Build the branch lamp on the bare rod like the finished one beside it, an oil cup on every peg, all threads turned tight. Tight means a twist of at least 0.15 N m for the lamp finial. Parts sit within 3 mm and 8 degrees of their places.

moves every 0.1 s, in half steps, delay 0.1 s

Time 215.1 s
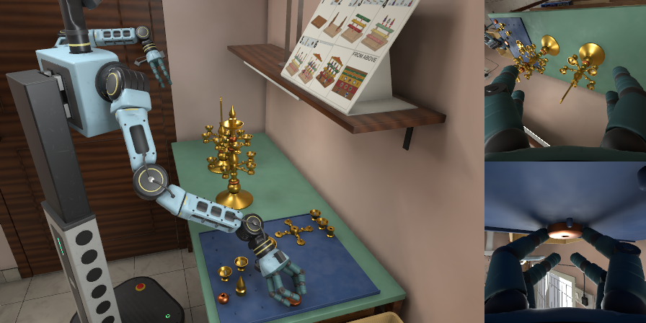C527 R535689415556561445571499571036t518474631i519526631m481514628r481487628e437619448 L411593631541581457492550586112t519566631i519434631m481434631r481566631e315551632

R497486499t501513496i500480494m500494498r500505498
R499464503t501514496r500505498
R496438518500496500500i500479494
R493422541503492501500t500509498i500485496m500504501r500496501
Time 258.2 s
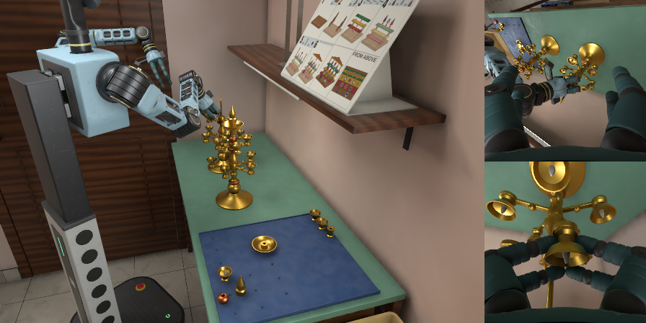C527 R466635620541587528442500582016t519485609i519517609m481508605r481492605e447606530 L411593631541581457492550586112t519566631i519434631m481434631r481566631e315551632

R501498496502506499500t500490500i500509501m500513502r500487502
R498498494t500486503i500515505m500516505r500484505
R484490485500504500500t500490503i500508503m500514506r500486506
R465482474t500496502i500503501m500510504r500490504
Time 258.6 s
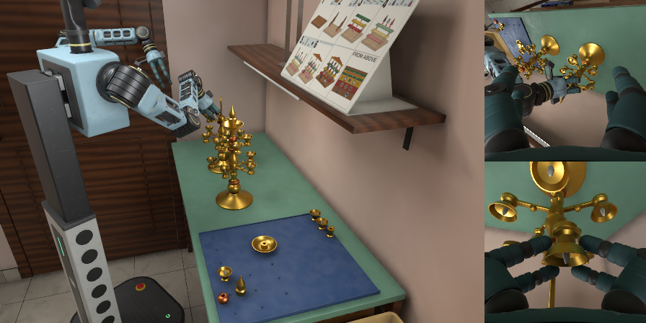C527 R466635620542586527445500584032t519476610i519524610m481517607r481483607e447606531 L411593631541581457492550586112t519566631i519434631m481434631r481566631e315551632

R450472462
R444470456m500503501r500497501
R448478444500496500500
R457494433498494501500
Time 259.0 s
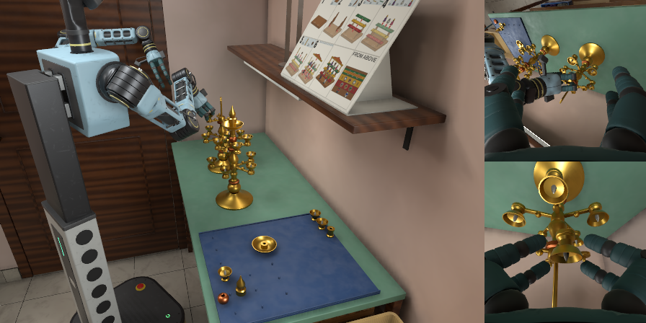C527 R460632616542586527446500584039t519472612i519528612m481526611r481473611e446609529 L411593631541581457492550586112t519566631i519434631m481434631r481566631e315551632

R468518411498488501500
R479540393497486503500
R485558380496486506500
R488568377494490506500
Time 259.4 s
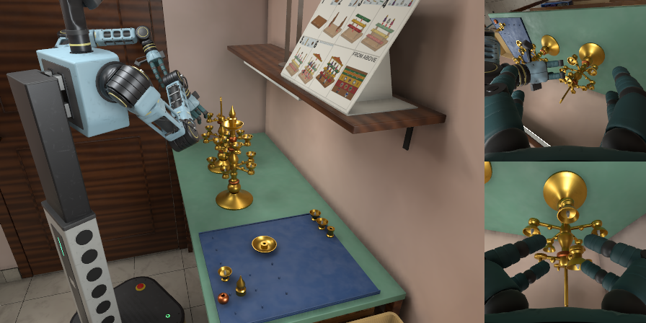C527 R452633603540587530441500581039t519473612i519527612m481527611r481473611e447616518 L411593631541581457492550586112t519566631i519434631m481434631r481566631e315551632

R487574379491496510500
R485578382488502513500
R482580385483510519500
R482578385483518523500
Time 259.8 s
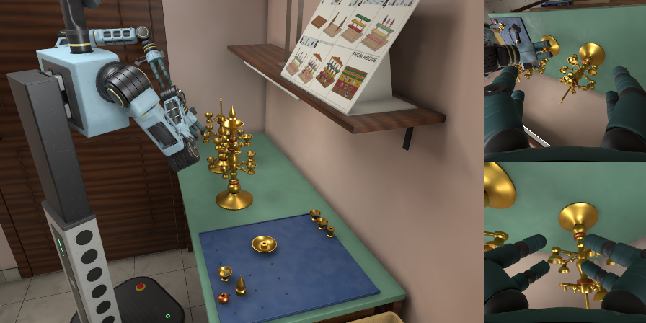C527 R450645583535590528438500578039t519473612i519527612m481527611r481473612e449624499 L411593631541581457492550586112t519566631i519434631m481434631r481566631e315551632

R485572382480526528500
R488564379479528531500
R497550372480528533500e477504406
R503538367480528533500e479494399
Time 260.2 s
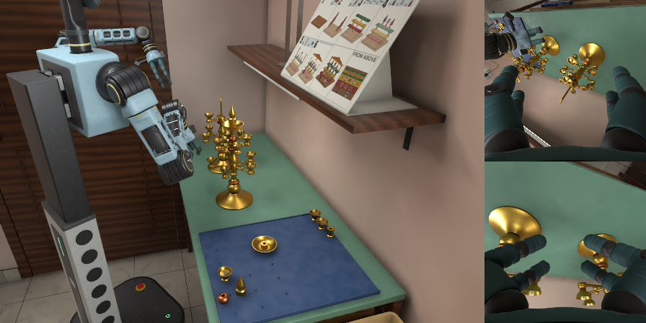C527 R446657563523596515448499586039t519473612i519527612m481527611r481473612e446627482 L411593631541581457492550586112t519566631i519434631m481434631r481566631e315551632

R513524364484524531500e487482392
R523514362485522529500e494468388
R531508361488520526500e497456384
R540504362489518523500e497446384
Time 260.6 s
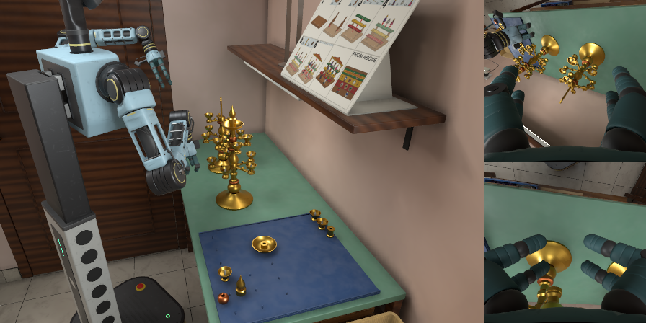C527 R447663540506600504461499592039t519473612i519527612m481527611r481473612e443625464 L411593631541581457492550586112t519566631i519434631m481434631r481566631e315551632

R545502365492518518500e493434386
R553500369492518513500e487428392
R562502371496518508500e478424402
R571506377498520501500e465428415
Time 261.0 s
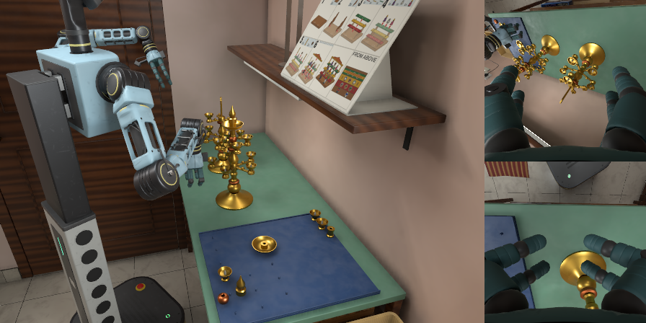C527 R454663517494600499472499596039t519473612i519527612m481527611r481473612e441614443 L411593630541581457492550586112t519566631i519434631m481434631r481566631e315551632

R579510382499522492500e454438430
R583514387501524485500e444450446
R586520391500528477500
R587524392500530470500
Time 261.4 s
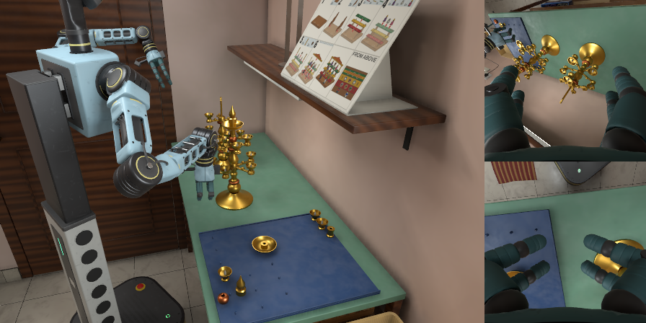C527 R467665498495600500484499599039t519473612i519527612m481527611r481473612e434603430 L411593630541581457492550586112t519566631i519434631m481434631r481566631e315551632

R580524397499534467500
R569524403498534465500e416510502
R554524408496536465500e406528517
R539524414497538467500e401540533
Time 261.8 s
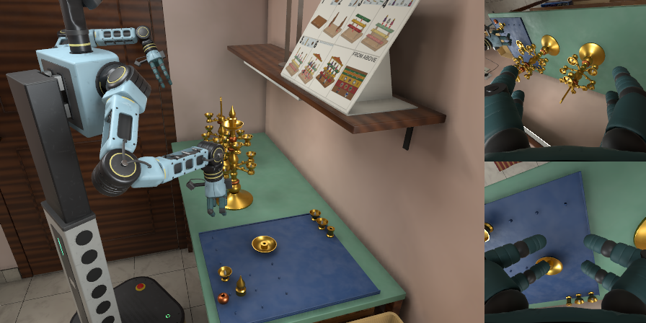C527 R481669481511599500503500600039t519473612i519527612m481527611r481473612e422600426 L411593630541581457492550586112t519566631i519434631m481434631r481566631e315551632

R523524415496540470500e410530532
R511522418494540470500
R500520417491542474500e422514532
R493520415489542476500e419522548
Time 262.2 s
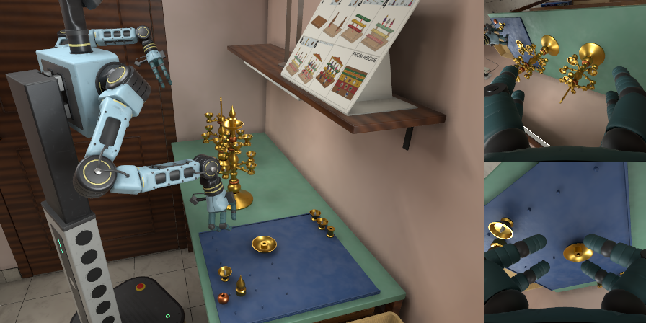C527 R486673466528596494525499597039t519473612i519527612m481527611r481473612e407605431 L411593631541581457492550586112t519566631i519434631m481434631r481566631e315551632

R485522416490544478500e423524553
R479524416491544480500e431520550
R475528418489542483500e447514542
R479532423490538484500e462514537
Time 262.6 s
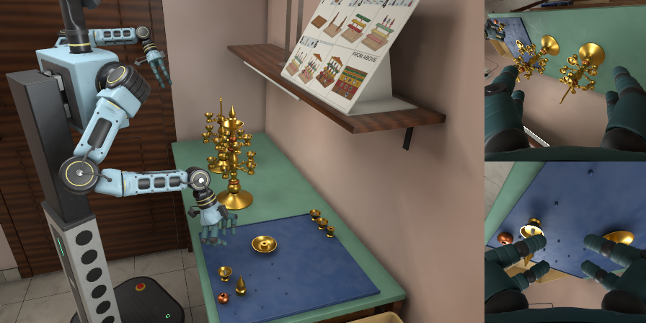C527 R485676452537591480548500588039t519473612i519527612m481527611r481473612e394608439 L411593630541581457492550586112t519566631i519434631m481434631r481566631e315551632

R487534434492530488500
R497534450494520494500
R503524471497512497500
hold
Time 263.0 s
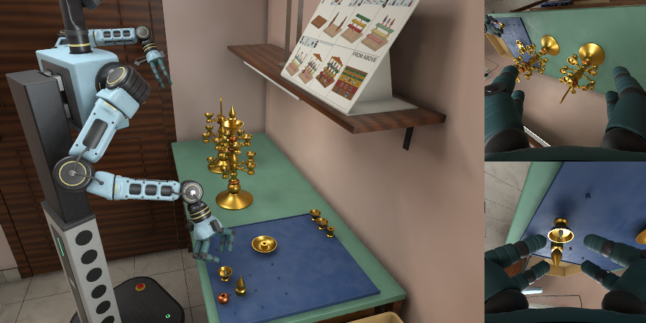C527 R482681440538587469564499577039t519473612i519527612m481527611r481473612e390610444 L411593631541581457492550586112t519566631i519434631m481434631r481566631e315551632

R501504496
hold
hold
hold
hold
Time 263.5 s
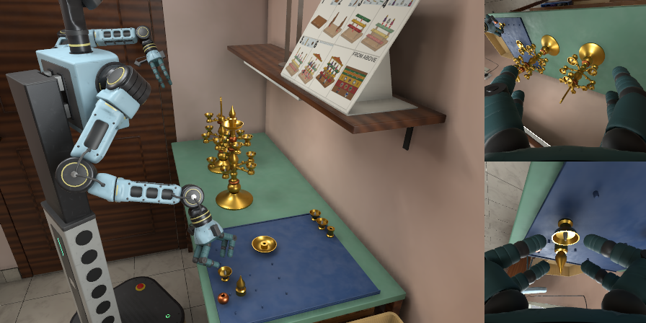C527 R483683439538587467565500576039t519473612i519527612m481527611r481473612e390611444 L411593631541581457492550586112t519566631i519434631m481434631r481566631e315551632

hold
R500500500
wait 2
R506510494t500502499i500498499m500498499r500502499
R514520486t500504499i500495498m500495498r500505498
R522532479t500501499i500498499m500498499r500502499
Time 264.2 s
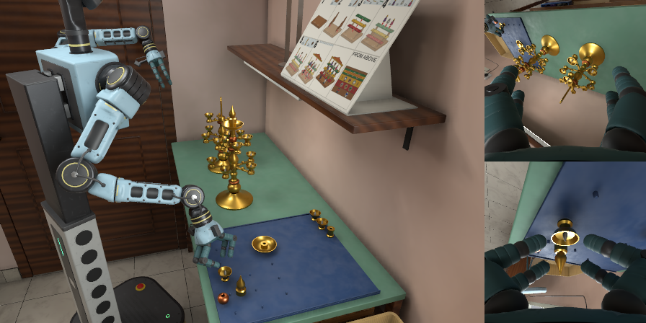C527 R483684439538587467565500576037t519473611i519527611m481527611r481473611e391611444 L411593631541581457492550586112t519566631i519434631m481434631r481566631e315551632

R525538476i500501500m500501500r500499500
R525540476
R524538479i500502500
R519530482r500499500
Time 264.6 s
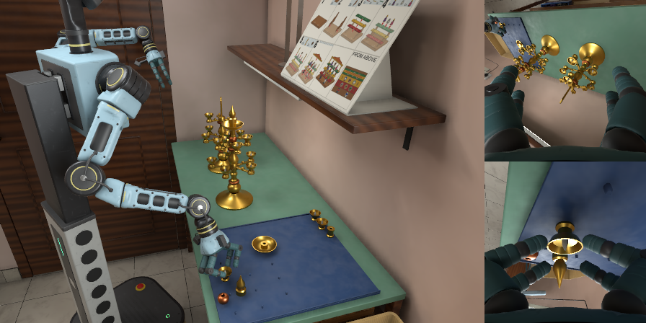C527 R488690435538587467565500576036t519474611i519526611m481526611r481474611e396614444 L411593630541581457492550586112t519566631i519434631m481434631r481566631e315551632

R512522487
R507512491
hold
hold
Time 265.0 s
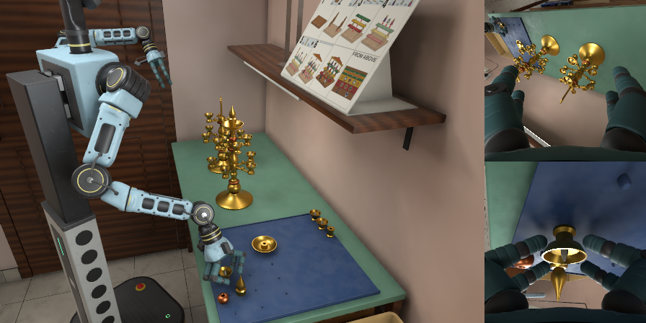C527 R490694433538587467565500576036t519474611i519526610m481526611r481474611e400615444 L411593630541581457492550586112t519566631i519434631m481434631r481566631e315551632

hold
R497500499500498500500t500503498i500496498m500497498r500503498
R497502499
R500502500500496500500t500503499i500496499m500496499r500504499
R500502500t500505500i500495500m500496500r500504500
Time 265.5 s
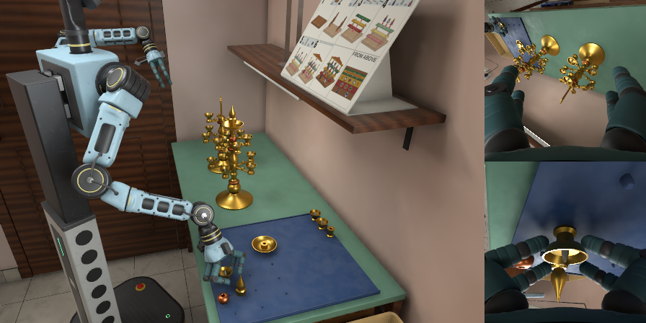C527 R490694433538587468565500576031t519476609i519523609m481524609r481476609e400615444 L411593630541581457492550586112t519566631i519434631m481434631r481566631e315551632

R500500500500496500500t500505500i500495500m500495500r500505500
R499500498500496500500t500505500i500495500m500495500r500505500
Rt500505500i500495500m500495500r500505500
R499500498500496500500t500505500i500495500m500495500r500505500
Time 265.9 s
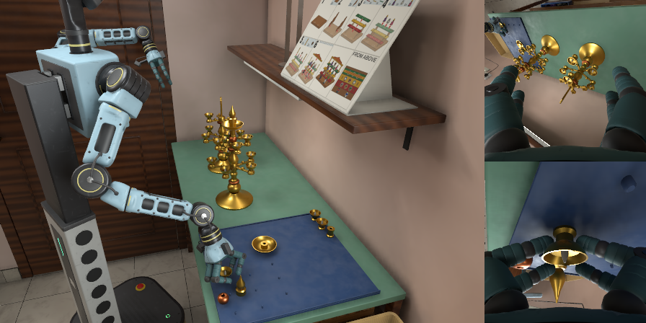C527 R490694433539587468563500578021t519481609i519518609m481519609r481481609e400615443 L411593630541581457492550586112t519566631i519434631m481434631r481566631e315551632

Rt500505500i500495500m500495500r500505500
Rt500499500i500500499m500495500r500505500
Rm500495500r500505500
Rt500502498i500498498m500499499r500501499
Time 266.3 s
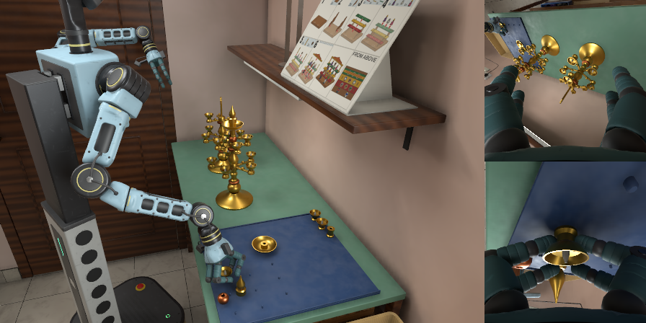C527 R490694433539587469562500579017t519484610i519517610m481514609r481486609e400614443 L411593630541581457492550586112t519566631i519434631m481434631r481566631e315551632

Rt500505498i500495498m500498498r500502498
R498496501t500506497i500494497m500498497r500502497
R498480501t500504498i500495498m500499498r500501498
R498462505t500503499m500499499r500501499
